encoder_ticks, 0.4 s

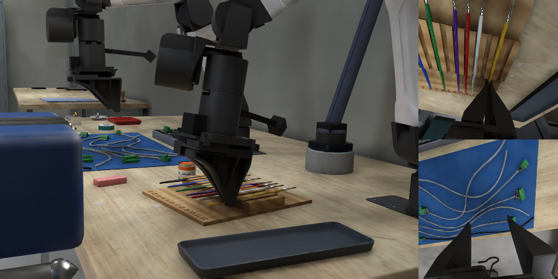R joints 1 26 73 82 90 1, 396 -296 116, -3 -1 -100, 0 100 -1, 75. L joints 21 11 115 47 95 31, 336 188 20, 16 4 -99, -18 98 1, 2. Camera 624 728 197, -42 -90 -15, -91 42 3
2056,2344,2883,2983,3076,2056,75,2284,2168,3358,2579,3132,2397,2

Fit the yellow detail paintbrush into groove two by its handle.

2056,2344,2883,2983,3076,2056,75,2283,2164,3339,2603,3130,2396,0
